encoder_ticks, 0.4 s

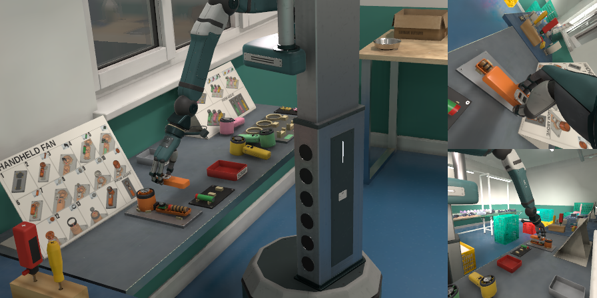R joints -91 72 82 -12 -16, 48 642 98, 16 4 -99, -23 97 0, 31, tips 9 23 124, 20 69 125, 4 70 125. Torso joints 795. Base. Camera -1510 1743 939, 70 -61 -37, -67 -74 -6
1017,2868,2976,1912,1869,31,9,23,124,20,69,125,4,70,125,795,0,0,2048

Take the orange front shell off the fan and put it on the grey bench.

1089,2887,3053,1820,1861,16,14,49,117,20,51,119,5,61,122,795,0,0,2048
